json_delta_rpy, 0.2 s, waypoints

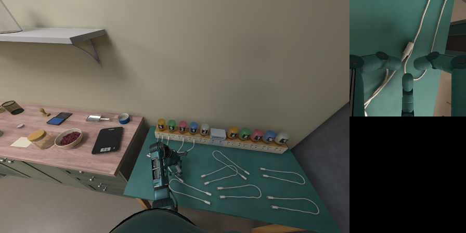R 372 -164 43, -55 -13 -83, -58 77 27, 22, tips 0 -20 137, 17 10 136, -17 10 136. Base. Head -23 43. Camera 106 -32 801, 68 -28 -68, -39 -92 0

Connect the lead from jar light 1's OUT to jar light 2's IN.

{"arm": {"position": {"x": -0.3, "y": -0.3, "z": 0.2}, "rotation": {"roll": 0.4, "pitch": 2.0, "yaw": 3.0}, "thumb": {"thumb_x": 0.0, "thumb_y": 0.1, "thumb_z": 0.0}, "index": {"index_x": -0.1, "index_y": 0.4, "index_z": -0.1}, "middle": {"middle_x": 0.3, "middle_y": 0.4, "middle_z": 0.1}}, "base": {"forward": -0.1, "left": 0.0, "turn_left": 0.0}}
